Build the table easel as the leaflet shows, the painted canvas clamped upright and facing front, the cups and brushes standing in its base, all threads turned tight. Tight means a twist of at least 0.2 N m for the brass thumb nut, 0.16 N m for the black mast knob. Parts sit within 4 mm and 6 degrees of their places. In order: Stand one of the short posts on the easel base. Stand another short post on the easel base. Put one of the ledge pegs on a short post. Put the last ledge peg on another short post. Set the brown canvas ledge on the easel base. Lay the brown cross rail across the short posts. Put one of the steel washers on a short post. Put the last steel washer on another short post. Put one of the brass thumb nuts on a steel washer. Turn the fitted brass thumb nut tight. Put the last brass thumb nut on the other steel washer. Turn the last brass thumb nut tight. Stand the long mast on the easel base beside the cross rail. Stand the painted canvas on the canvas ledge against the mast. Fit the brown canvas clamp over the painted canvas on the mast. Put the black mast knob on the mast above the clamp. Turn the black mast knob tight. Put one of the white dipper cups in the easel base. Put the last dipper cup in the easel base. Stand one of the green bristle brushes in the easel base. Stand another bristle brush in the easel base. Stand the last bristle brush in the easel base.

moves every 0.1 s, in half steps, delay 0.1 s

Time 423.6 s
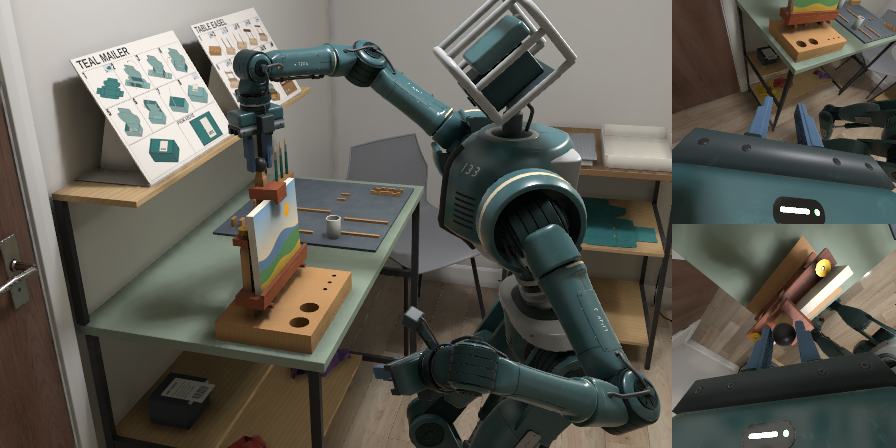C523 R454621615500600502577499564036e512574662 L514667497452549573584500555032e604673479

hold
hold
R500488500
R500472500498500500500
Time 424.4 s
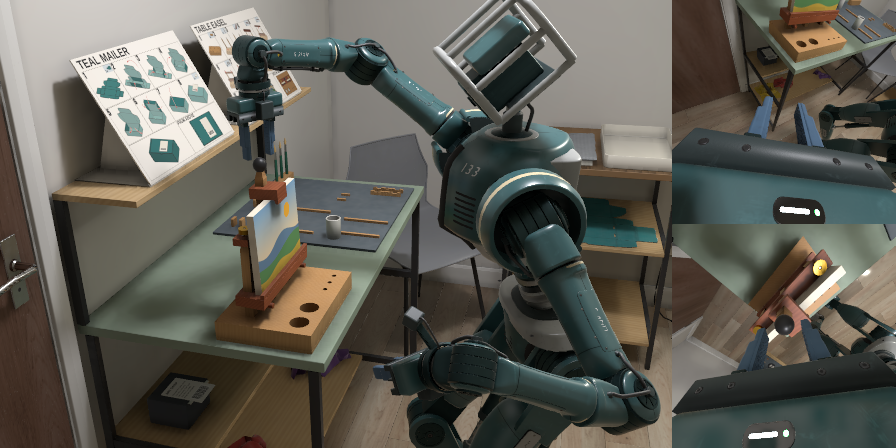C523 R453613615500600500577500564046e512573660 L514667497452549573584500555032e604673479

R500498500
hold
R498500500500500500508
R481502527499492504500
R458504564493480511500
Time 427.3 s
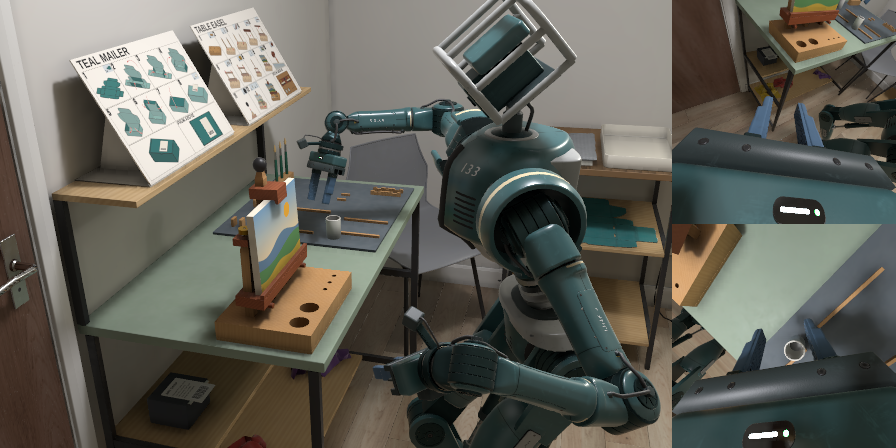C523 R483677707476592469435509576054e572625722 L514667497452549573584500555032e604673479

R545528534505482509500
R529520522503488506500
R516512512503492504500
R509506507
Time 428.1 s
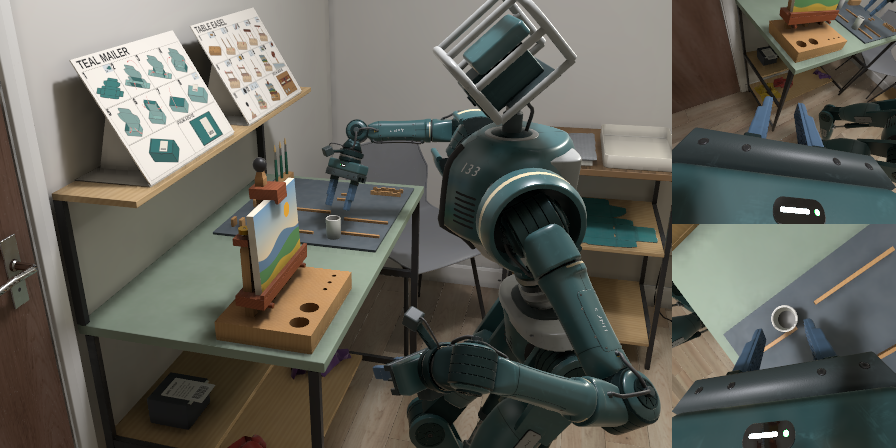C523 R494685715473591468424500565054e583632720 L514667497452549573584500555032e604672479

hold
R493518493
R486534486
R486538486
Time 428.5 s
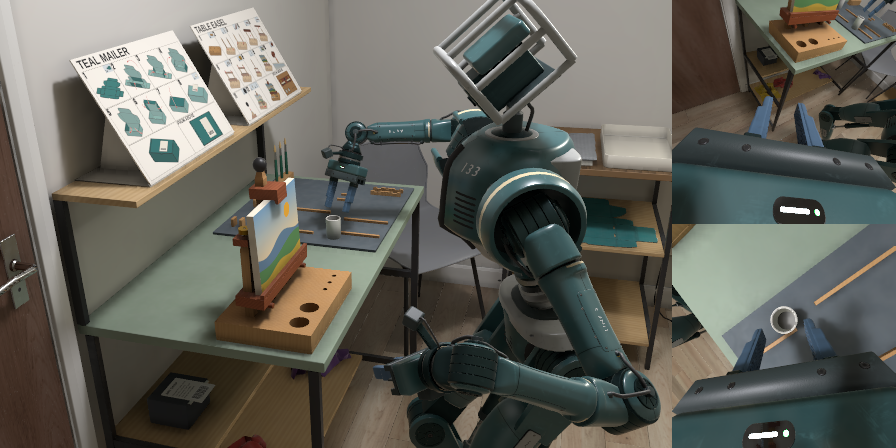C523 R493687715473591468424500565054e583632720 L514667497452549573584500555032e604672479

R489532489
R491526491
R493522493
R497514494
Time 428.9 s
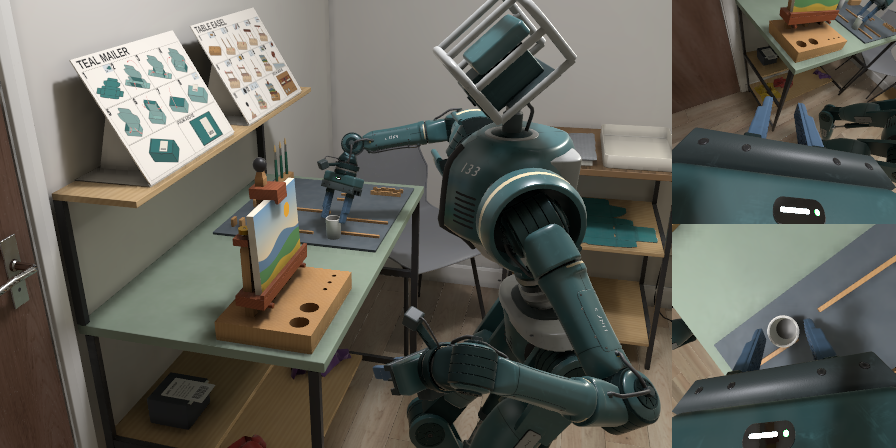C523 R491694712473591468424500565054e579630721 L514667497452549573584500555032e604672479

R498506498
hold
hold
R502500500500500500460
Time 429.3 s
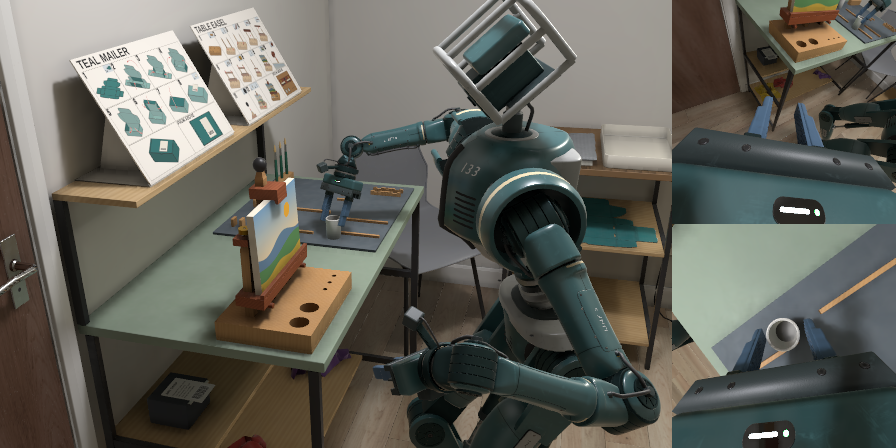C523 R490695712473591468424500565054e578629721 L514667497452549573584500555032e604672479

R502500500500500500460
R500500500500500500460
R500500500500500500460
R500498500500498500490
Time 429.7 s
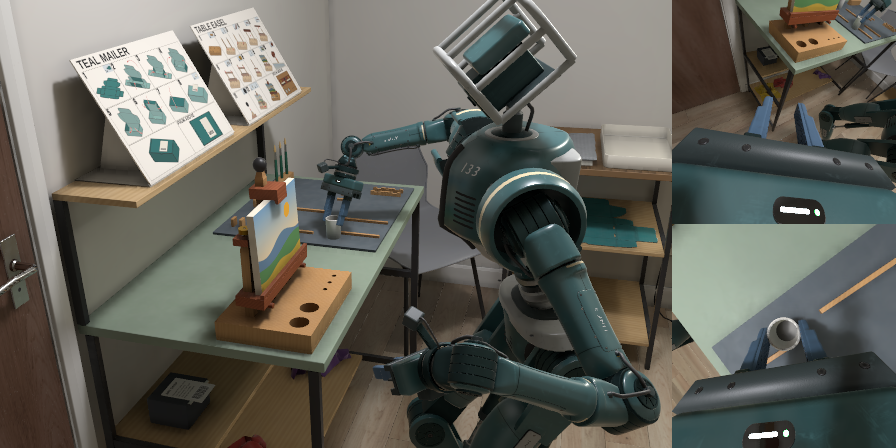C523 R490695712473591468424500565041e579629721 L514667497452549573584500555032e604672479

R500492500498498500490
R500484500498500500490
R500478500500500500500
R500478500
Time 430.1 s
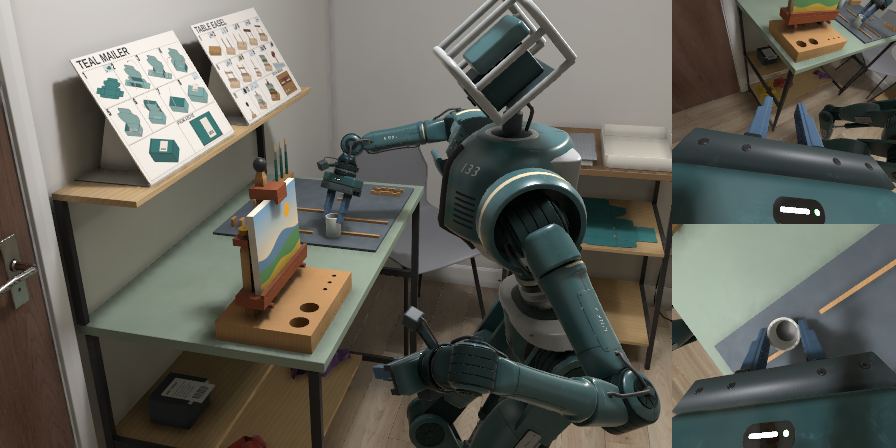C523 R490693712473590467423500564040e579629721 L514667497452549573584500555032e604672479

R500484500
hold
R500498500
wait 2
R491480461501510496500
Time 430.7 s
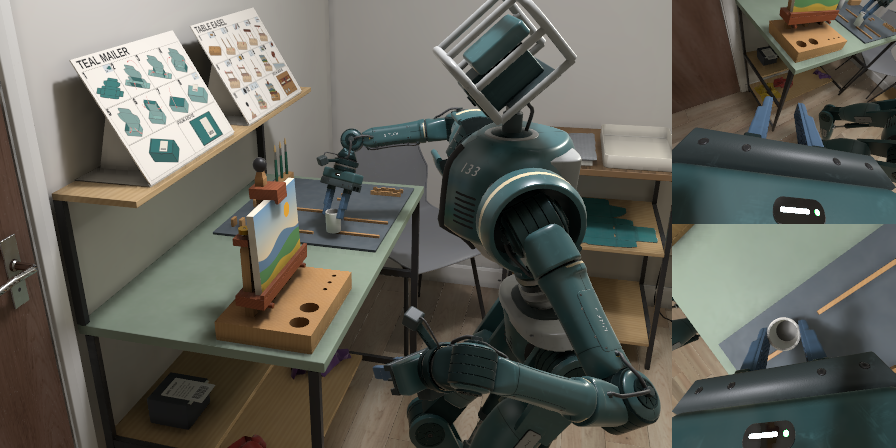C523 R490690712473591467423500564040e579629721 L514667497452549573584500555032e604672479

R481462420503520490500
R479454400506526487500
R483456401505526489500
R483456403505526489500
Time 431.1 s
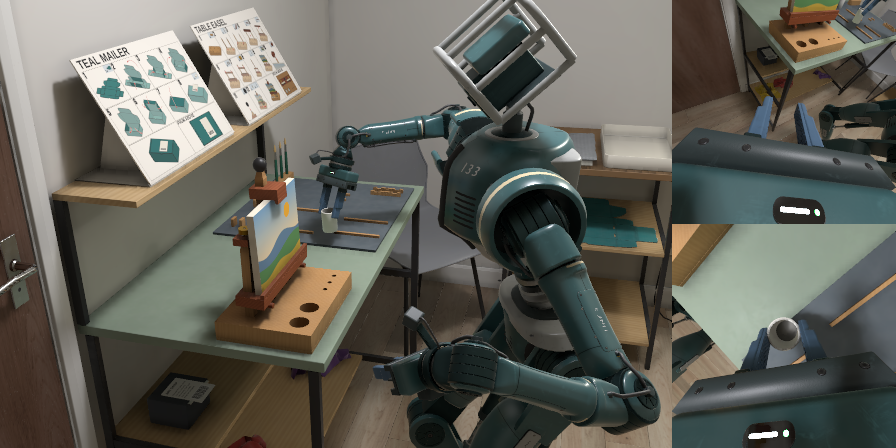C523 R487684698475593473431503573040e576627722 L514667496452549573584500555032e604672479

R485458403505526489500
R487458399505526491500
R489460399505526491500
R491460398505526491500
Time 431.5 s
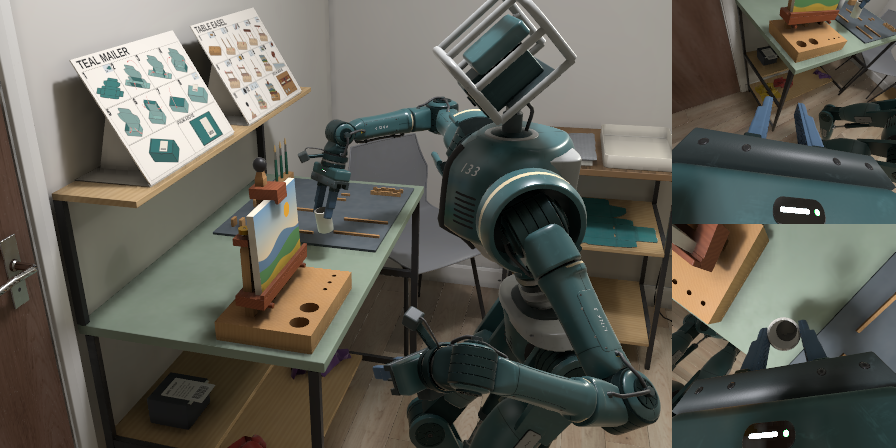C523 R484675678477596481447504584040e564621722 L514667497452549573584500555032e604672479

R491462398505528493500e412452477
R495462398503528494500e409444466
R497464398503526496500e407440454
R499468397504526497500e410440445
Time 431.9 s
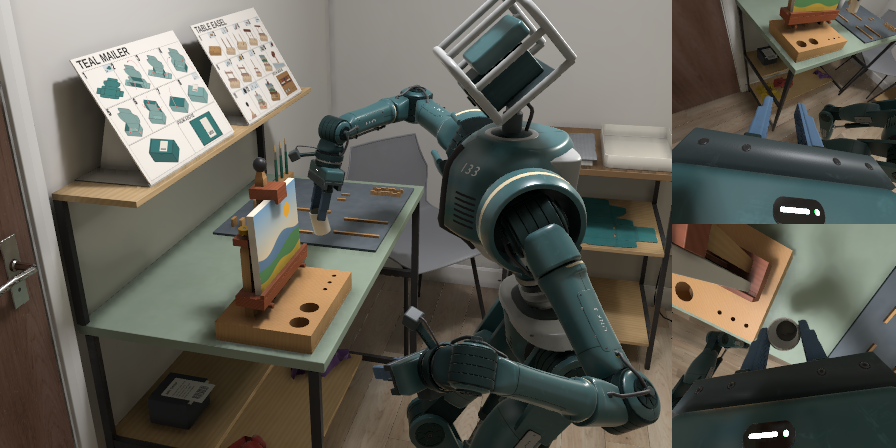C523 R482667656479597490464502593040e545611717 L514667497452549573584500555032e604673479

R500472395504526499500
R498478393503526504500
R496486392501526510500
R498492391502526514500
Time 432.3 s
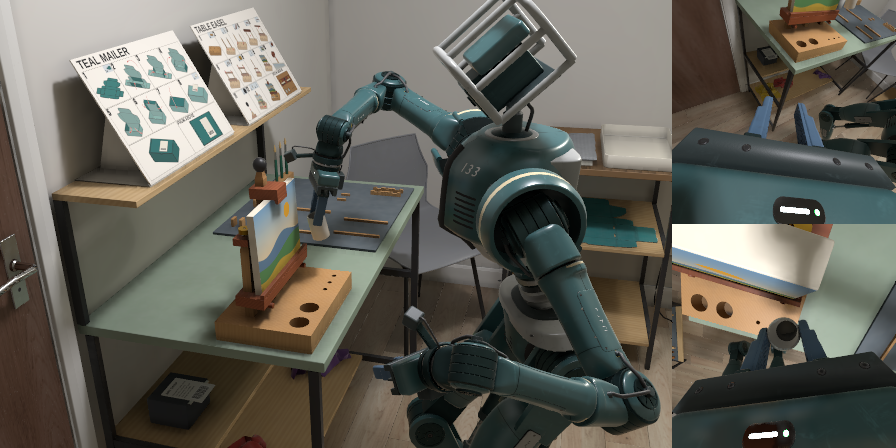C523 R482661634478598497482499598040e526599703 L514667497452549573584500555032e604673479

R500498391502526514500e430458394
R496512394500526514500
R491528398500524514500
R481544404500524512500
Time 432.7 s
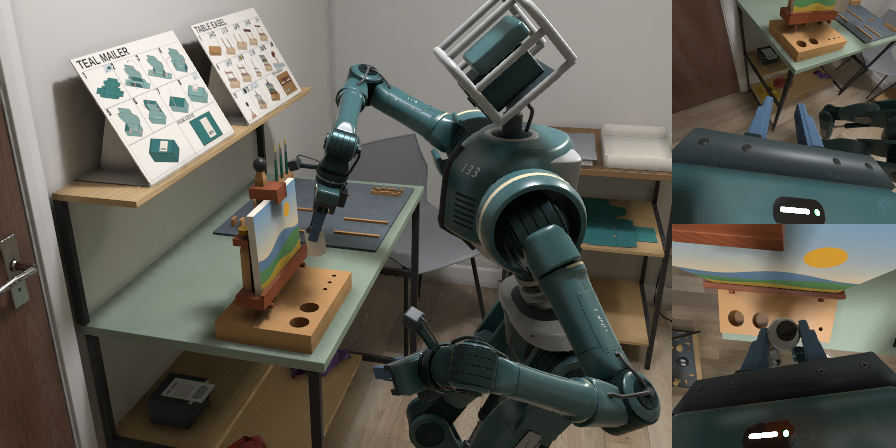C523 R481661611468595504502496600040e510591681 L514667497452549573584500555032e604673479

R474554409497526510500
R466560414495526509500
R465560420495524509500
R472554443497518508500
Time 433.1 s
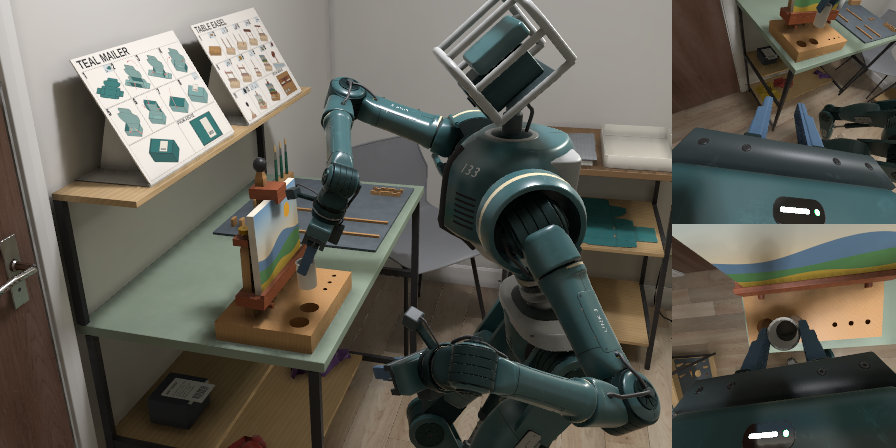C523 R476672591462592510520498598040e499595657 L514667496452549573584500555032e604673479

R484544468499510504500e490524453
R490530487498506502500
R495518493
R497512496
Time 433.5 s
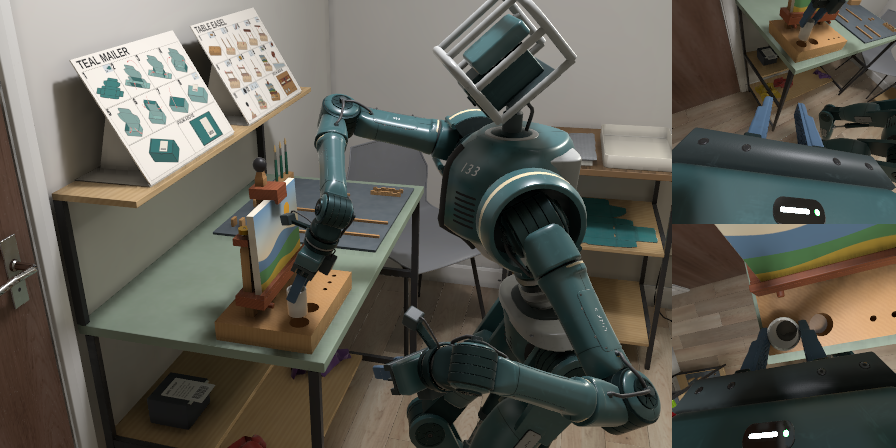C523 R472681583460591512529500596040e496601645 L514667497452549573584500555032e604672479

R498506498
hold
hold
hold
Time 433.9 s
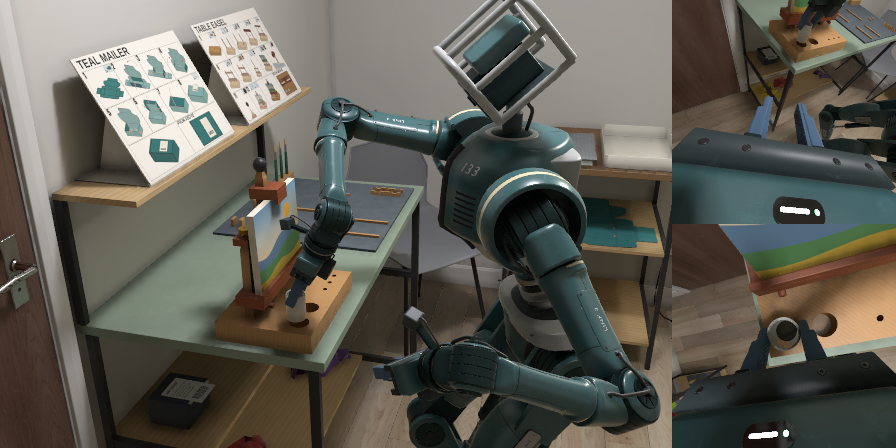C523 R471683582460591512529500596040e496602644 L514667497452549573584500555032e604672479

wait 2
R502502500
R504504499502500502500
R506508499
R506508501502500502500
R504510501502500502500
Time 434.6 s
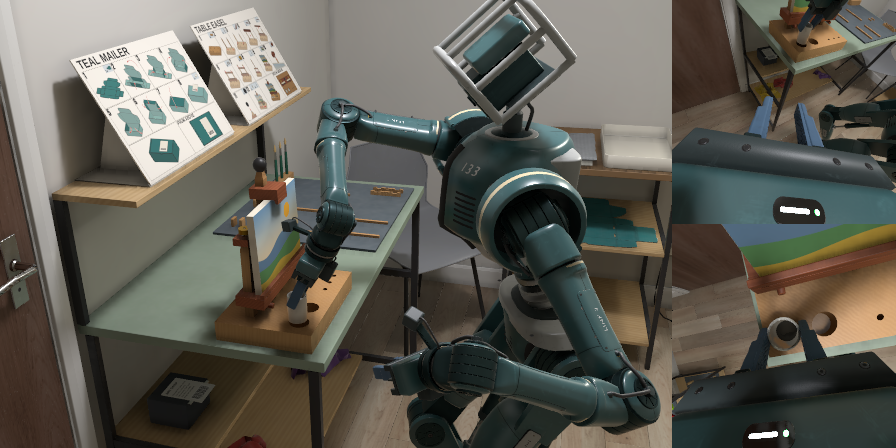C523 R472684582459590513529499596040e496602643 L514667496452549573584500555032e604672479

R502510500
R500512500
R500512500
R500510500
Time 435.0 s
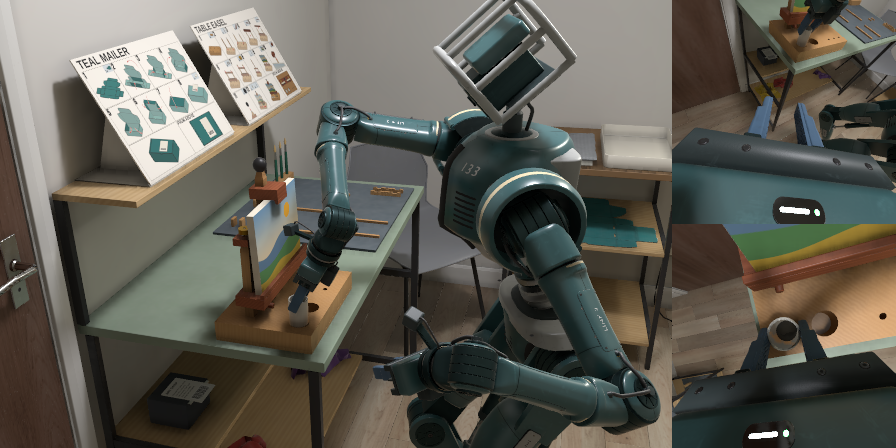C523 R472686582459590514529499596040e496603643 L514667497452549573584500555032e604672479

R500510500
R500510500
R500512500
R500512500
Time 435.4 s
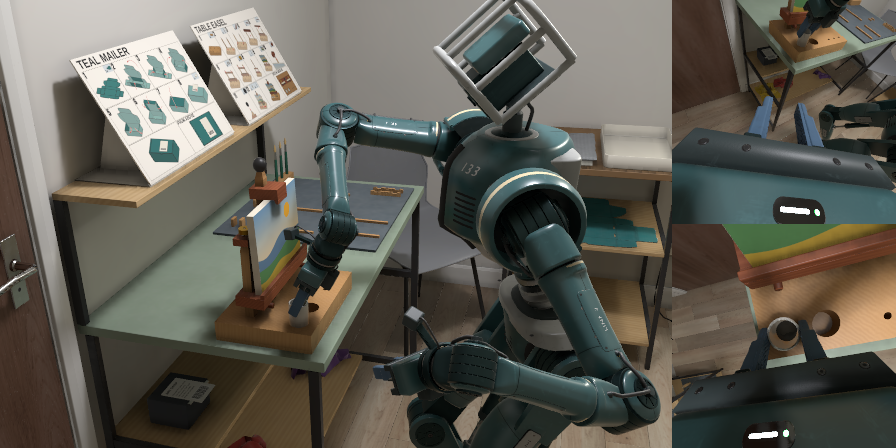C523 R473688582458590514529499596040e496605642 L514667497452549573584500555032e604672479

R500512500
R500510500
R500510500
R500510500
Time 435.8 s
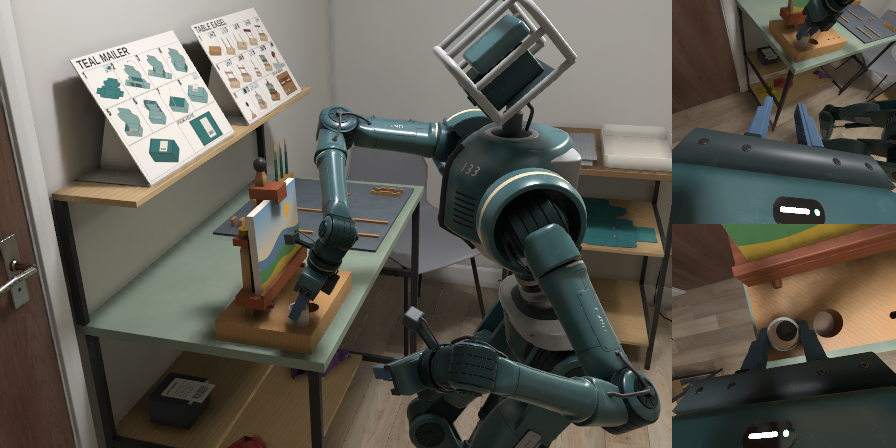C523 R473691582459590514529499596040e495606642 L514667497452549573584500555032e604672479

R500510500
R500512500
R500512500
R500512500
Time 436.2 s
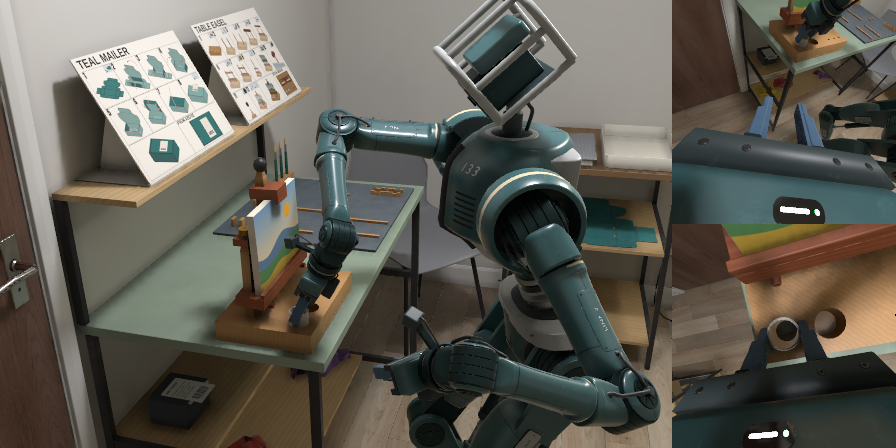C523 R473693582459590514529499596040e495608641 L514667497452549573584500555032e604672479

R500510500
R500508500
hold
R500500500
hold
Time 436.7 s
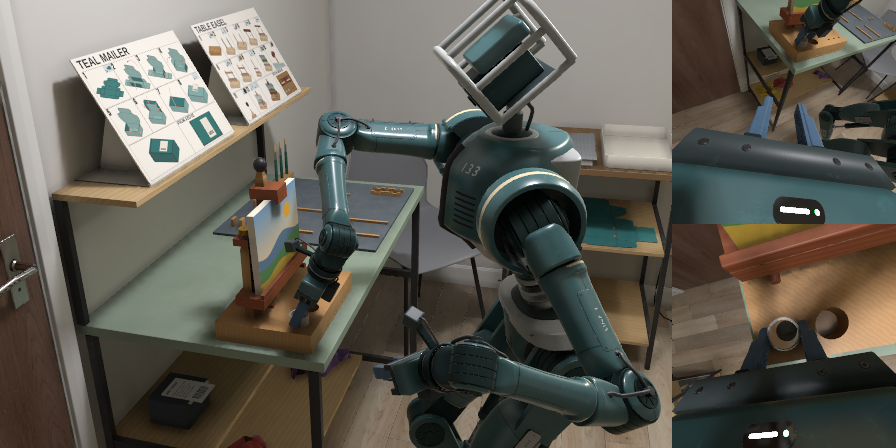C523 R473695582459590514529499596040e495609641 L514667497452549573584500555032e604672479

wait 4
R500500500500500500514
hold
hold
hold
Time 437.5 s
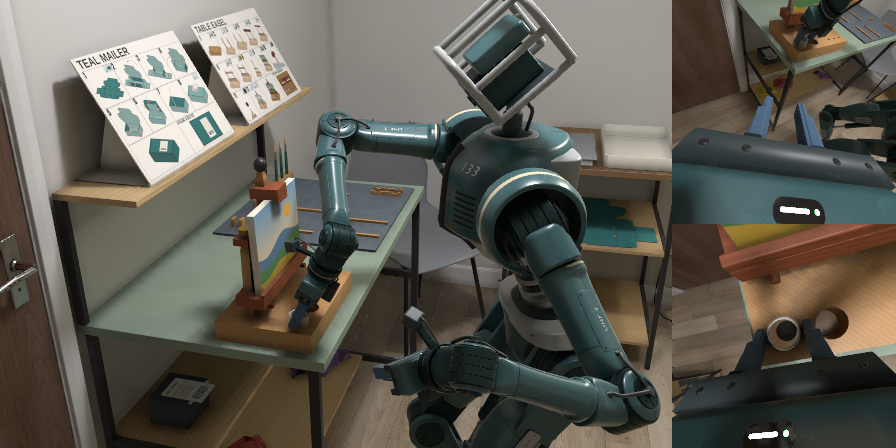C523 R473695582459590514529499596054e495609641 L514667497452549573584500555032e604672479

R502496500
R508480497
R516466496
R519460493
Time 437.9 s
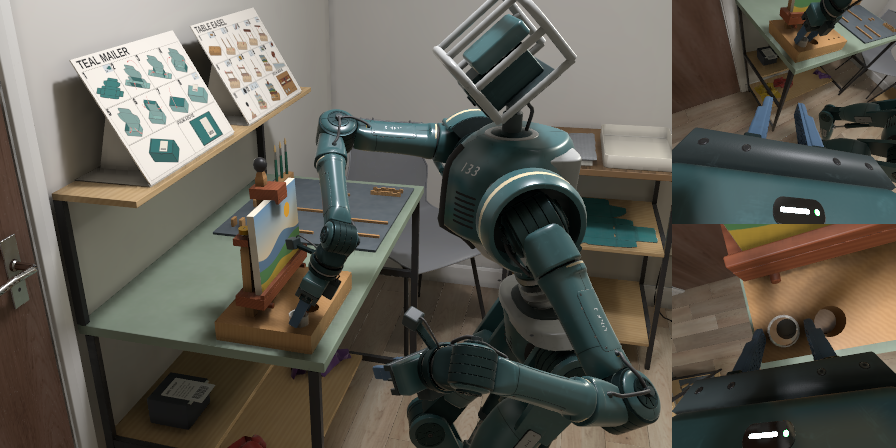C523 R474692582458590514529499596054e495608641 L514667497452549573584500555032e604672479

R516466496
R508480497
hold
hold
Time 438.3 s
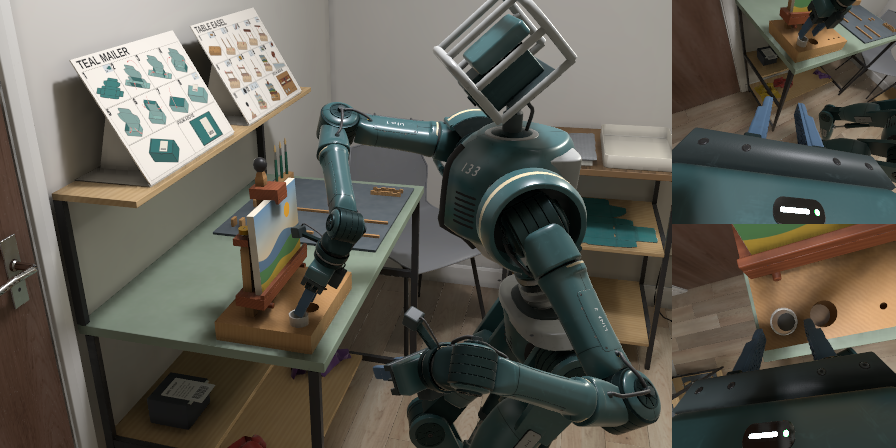C523 R476687581458590514529499596054e496604641 L514667497452549573584500555032e604672479

R517476536501502494500
R534452574502502488500
R541440594502502486500
R541442595502502486500e527456597
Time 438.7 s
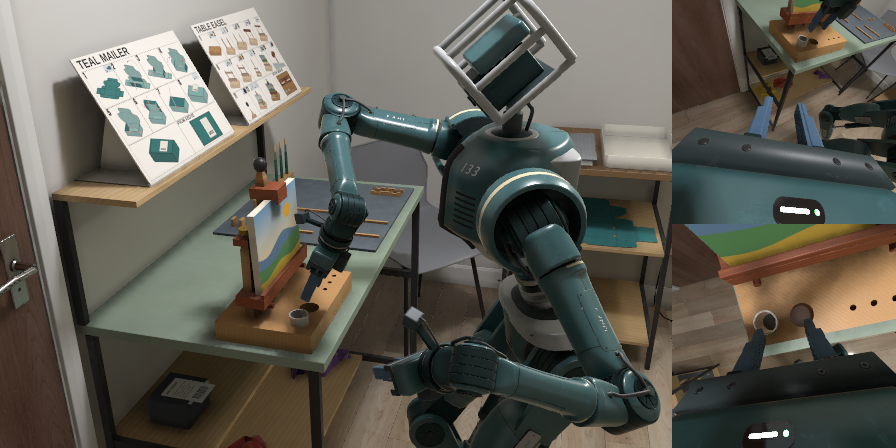C523 R481680591464592515530496595054e497601649 L514667497452549573584500555032e604672479

R541442594502504486500e535458600
R537442596502504486500e544466601
R523448600500504486500
R508454604498502486500
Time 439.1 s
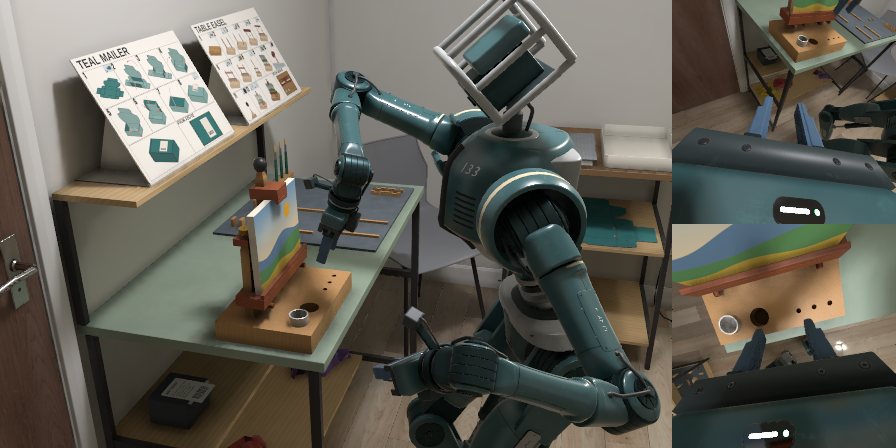C523 R489668611473595516532493595054e504593670 L514667497452549573584500555032e604673479

R494462606496500486500
R486466607496500488500
R490476610496498488500e580524598
R497488613495496491500e587532591
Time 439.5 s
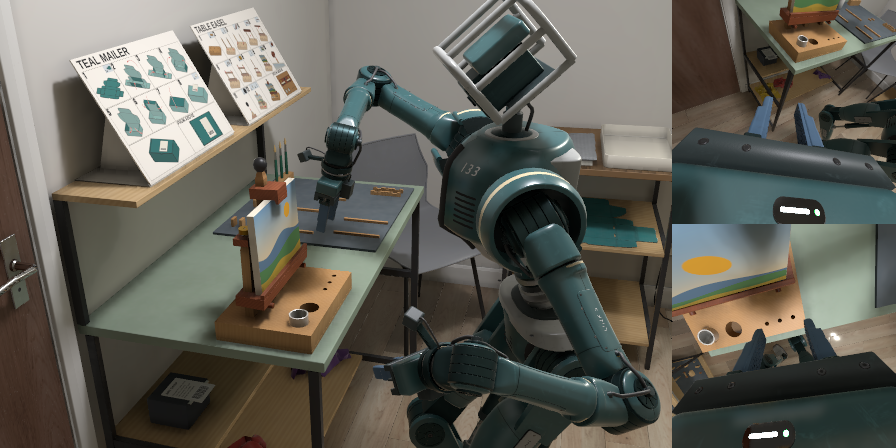C523 R487660633482597513531493595054e518594694 L514667497452549573584500555032e604673479

R501500615495496495500
R499508613496496499500
R482516607497498504500
R463522604499498510500
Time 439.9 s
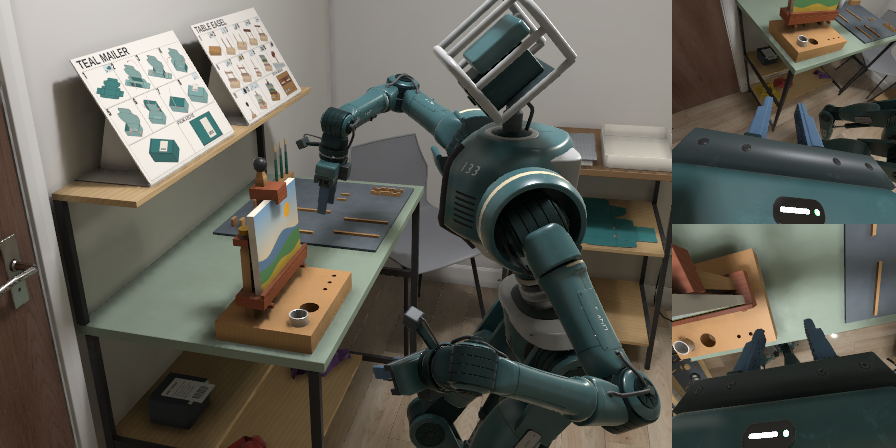C523 R487660657484598508528496596054e537603712 L514667497452549573584500555032e604672479

R451526601502500512500
R444528598500500514500
R442528598500500516500
R444528598502498516500
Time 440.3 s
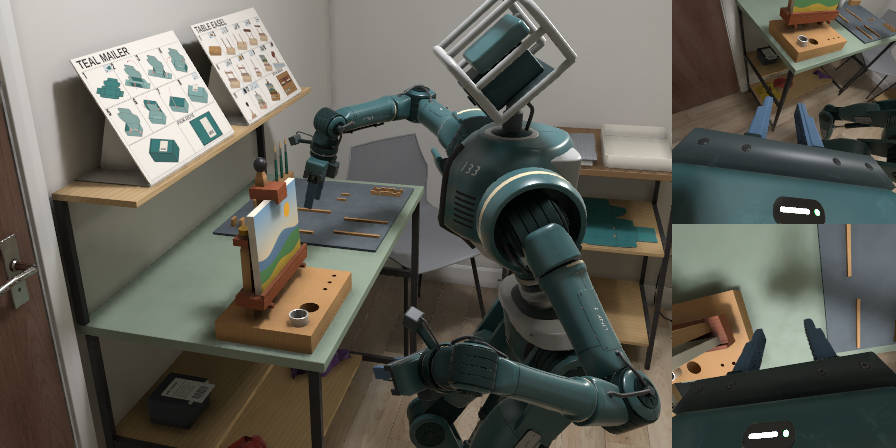C523 R477666678476597507528500596054e550613719 L514667496452549573584500555032e604672479

R444528598502498516500
R447528600502500518500
R449526602502500518500
R449526604502500518500
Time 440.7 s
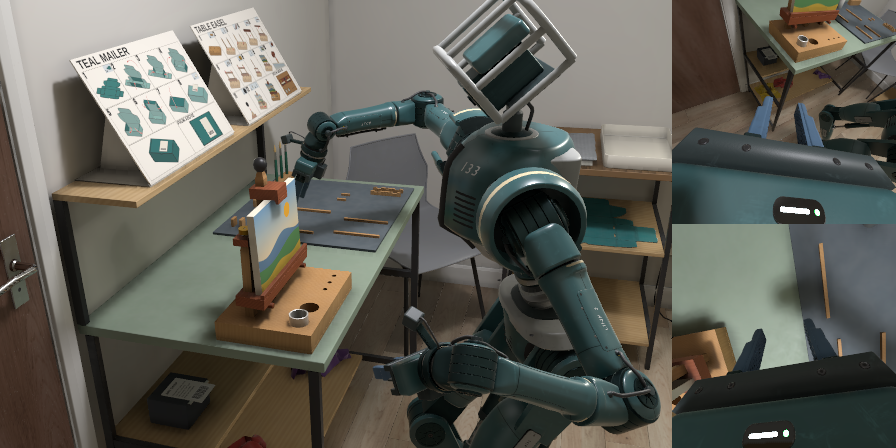C523 R466672699465593508527502596054e556617720 L514667497452549573584500555032e604672479

R451526603503500520500
R453526605503500522500
R455524605505502522500
R455524605507502521500
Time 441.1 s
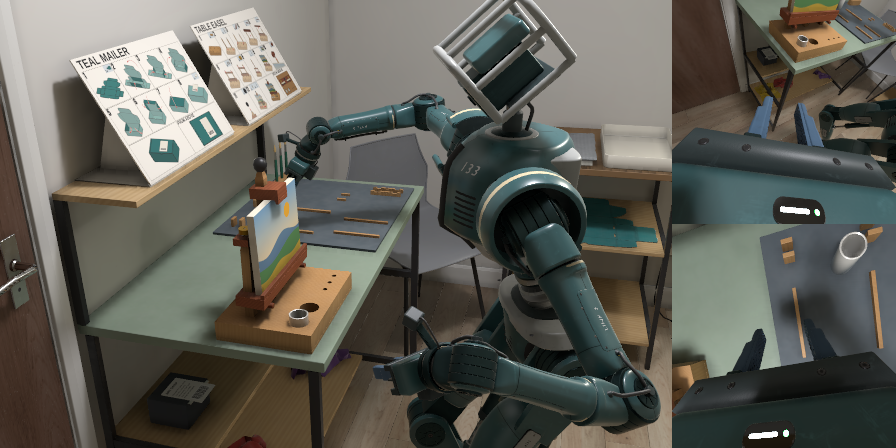C523 R457678722453588510526503596054e557619721 L514667497452549573584500555032e604672479

R457524604507502523500
R461524604509504525500
R466522595511506523500
R472520578511506521500e469502492 Le500502500
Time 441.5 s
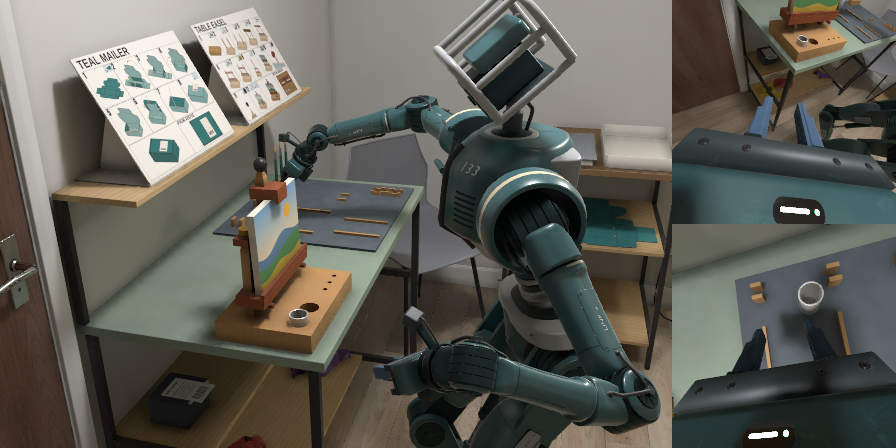C523 R449683744440578516528502596054e553620720 L514667497452549573584500555032e604672479

R477514553508504515500
R484506534506502511500
R492504517
R495502509501502504500
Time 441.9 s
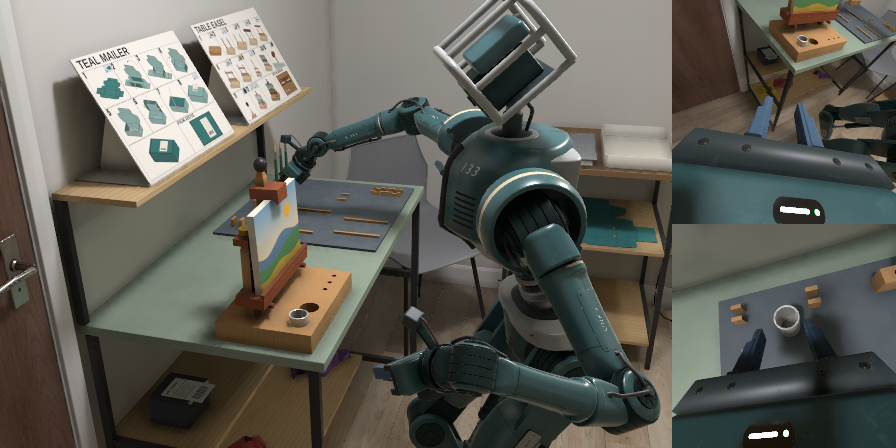C523 R446686755434572521530500595054e548620718 L514667497452549573584500555032e604672479

hold
R498502500
hold
hold
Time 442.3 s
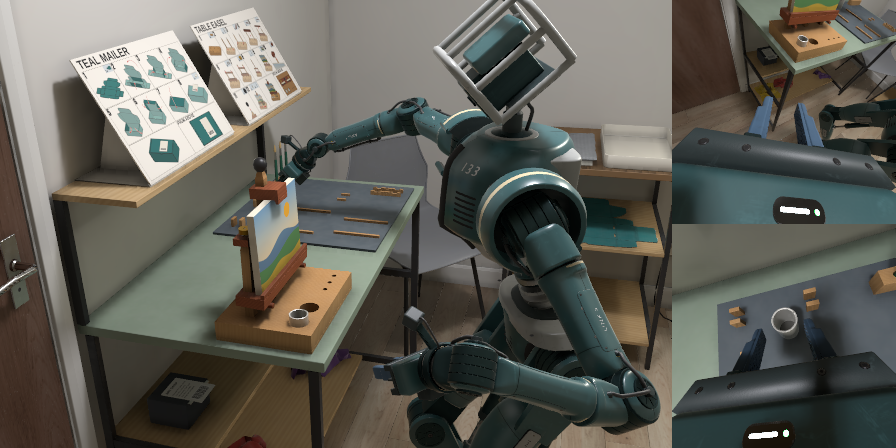C523 R445687756433571522531500595054e548621718 L514667497452549573584500555032e604672479

hold
R486514504502498500500
R475528509502498502500
R473532508
R477526509
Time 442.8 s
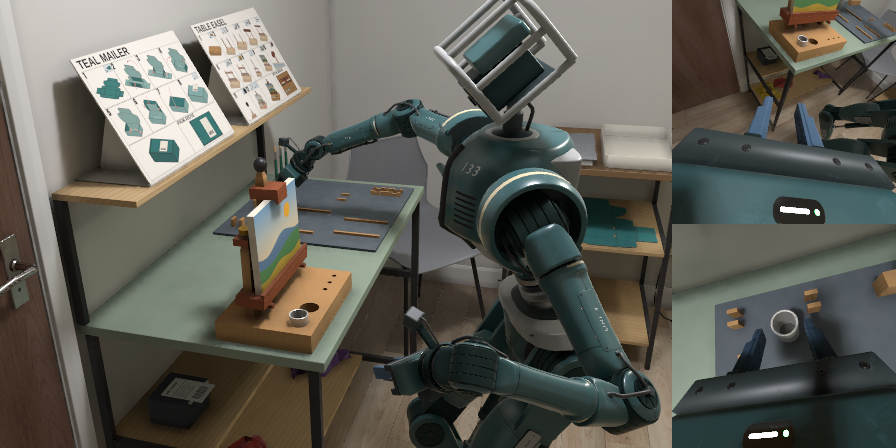C523 R442689757432570522530499595054e543622717 L514667496452549573584500555032e604672479

R479520509502500500500
R483518506
R488512504
R496504501
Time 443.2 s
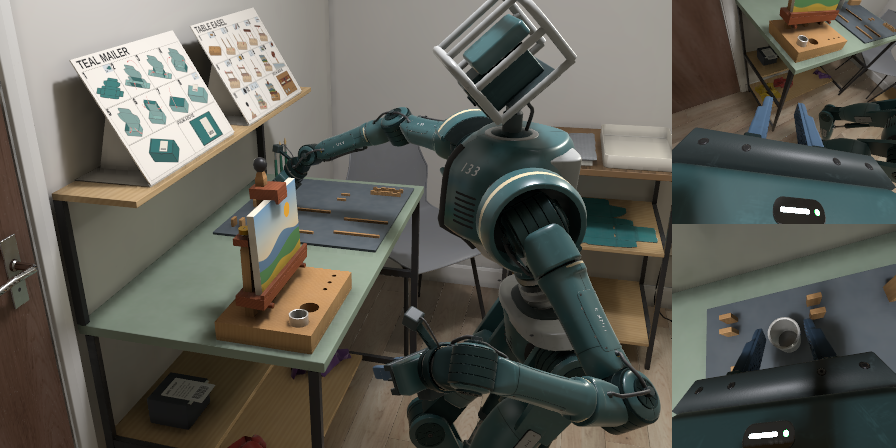C523 R438694758432570522530499595054e537626713 L514667497452549573584500555032e604672479

hold
hold
R500500500500500500460
R500500500500500500460
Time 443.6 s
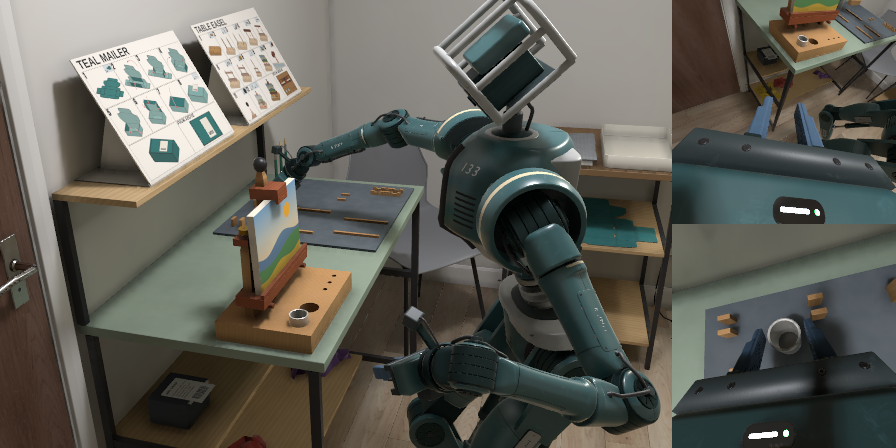C523 R437695758432570522530498595054e536627713 L514667497452549573584500555032e604672479

R500500500500500500460
R500500500500500500460
R500500500500500500490
R500500500500500500490
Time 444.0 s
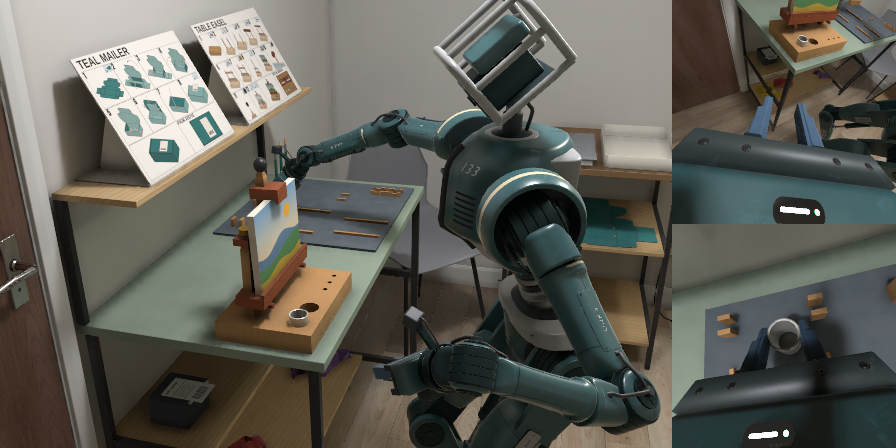C523 R437695758432570522530499595040e536627713 L514667497452549573584500555032e604672479

R500498500500500500490
R500492500
R502484500498500500500
R502478500
R500478502
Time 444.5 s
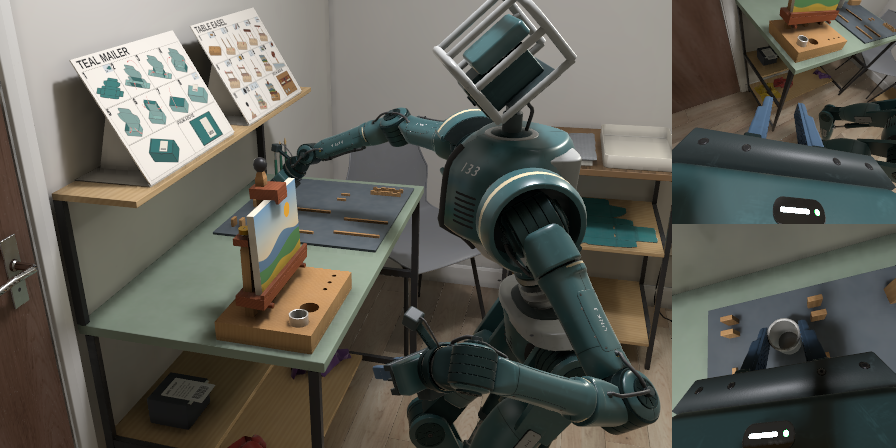C523 R438693758432570522530499595040e536626713 L514667497452549573584500555032e604672479

R500484500
R500492500
hold
hold
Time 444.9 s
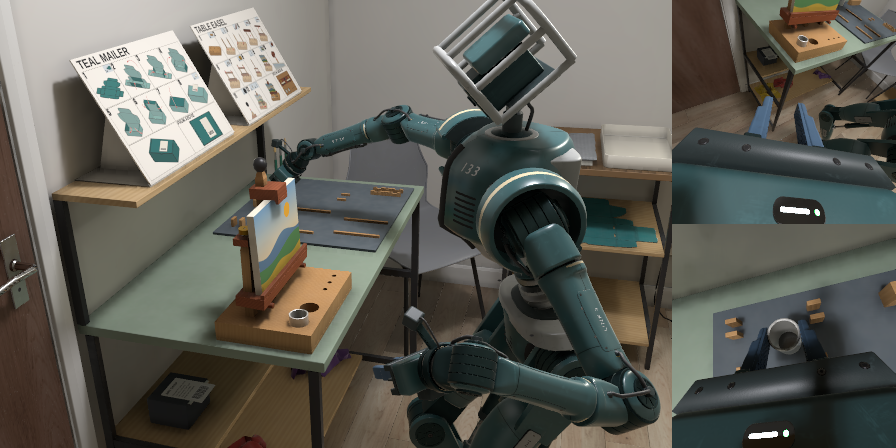C523 R438690758432570522530499595040e537625714 L514667497452549573584500555032e604672479

hold
R513476462495496495500
R526454424488492487500
R534440407486492486500
R532444407488492485500
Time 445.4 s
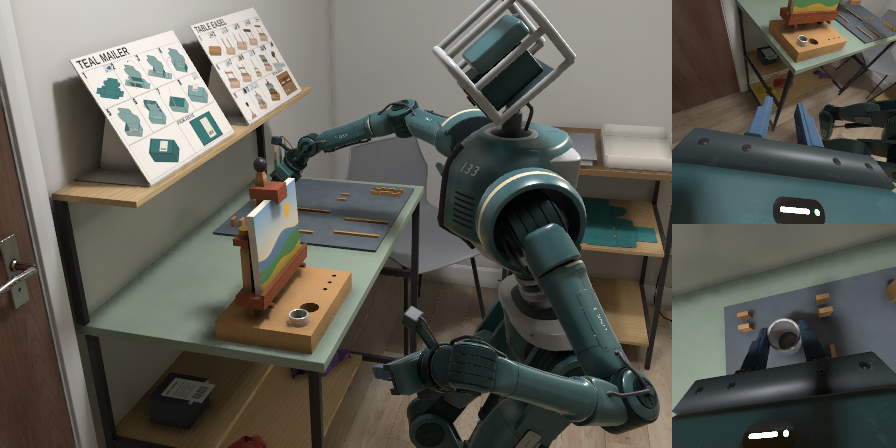C523 R440685751435574517527502596040e543620717 L514667497452549573584500555032e604672479

R530444409490494487500
R530442409492496487500
R532442409492498489500
R532444409494498489500
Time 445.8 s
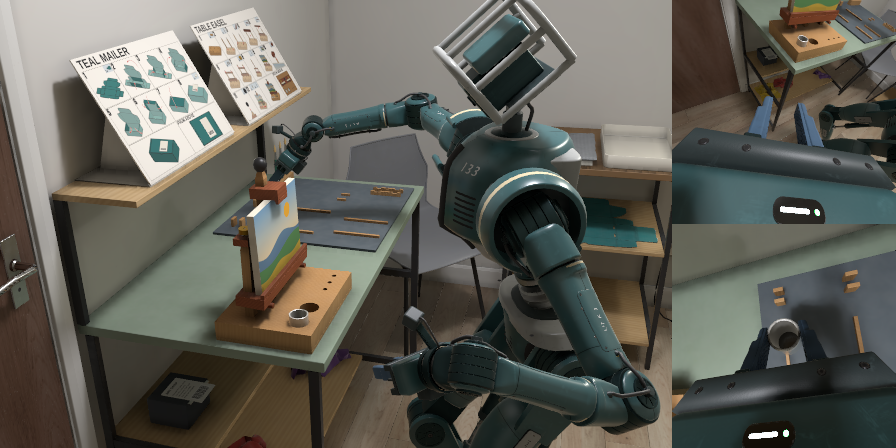C523 R447673732441580509524506597040e553618720 L514667497452549573584500555032e604672479

R534446409496500488500
R536446408496500488500
R539446410497500490500
R539446410497500490500
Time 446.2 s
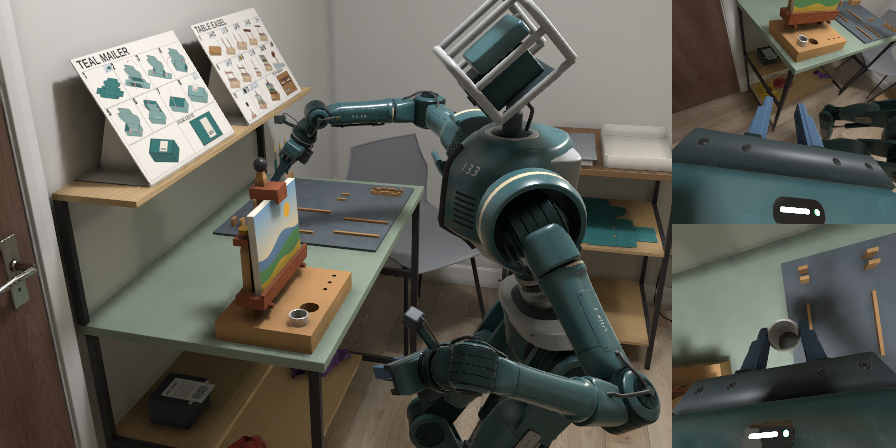C523 R453662712447585507524507597040e557617721 L514667497452549573584500555032e604672479

R541446410497500490500
R541448410499500492500e489480495
R543448412499500492500e485474494
R545448411499500492500
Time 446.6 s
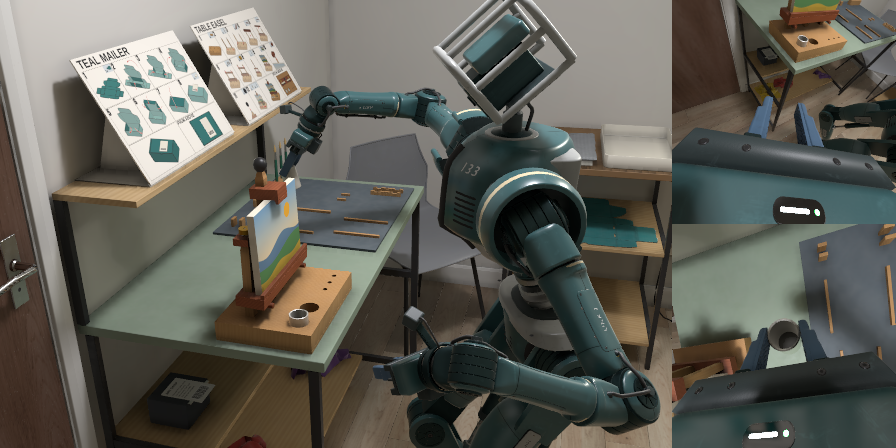C523 R462650694452588506525507596040e556615720 L514667497452549573584500555032e604672479

R547450411499500490500
R549448413499500492500
R551448413499500492500
R551450413499500492500
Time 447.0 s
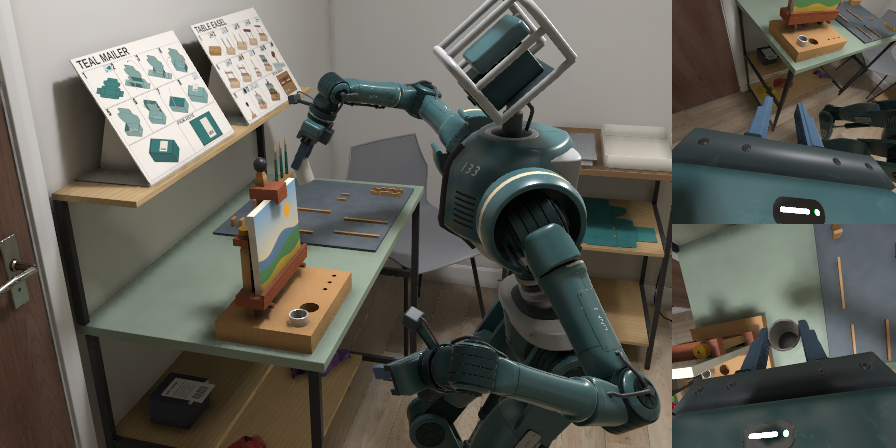C523 R471640676457590506526506596040e551609719 L514667497452549573584500555032e604672479

R551456411501500492500e465446476
R549462409501500492500e462438469
R542474404503502494500e452434458
R529490397505502493500e440434445
